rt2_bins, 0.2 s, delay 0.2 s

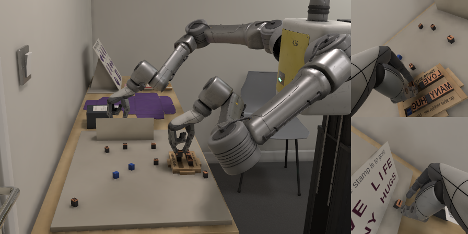R 695 -331 60, 0 0 -100, 100 -9 0, 9, tips 16 32 134, 17 69 136, 7 47 80, -11 43 71. L 480 11 72, 0 0 -100, -100 1 0, 4, tips 16 -36 134, 17 -65 136, 7 -47 73, -10 -44 65. Base. Camera 646 1223 577, -11 -95 -31, -99 11 3

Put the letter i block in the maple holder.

0 128 135 121 128 128 128 226 128 127 128 128 130 128 128 128 128 128 128 128 129 127 120 128 128 135 255 128 128 128 128 128 128 128 128 128 128 128 128 128 128 128
